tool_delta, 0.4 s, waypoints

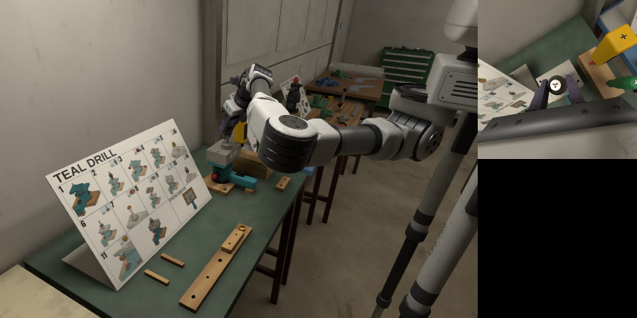R -20 363 917, -38 84 38, 71 1 71, 33. Base. Camera 593, 3 47 88, 100 -5 0

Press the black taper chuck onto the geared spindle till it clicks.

R496501504499500502467 B500500500
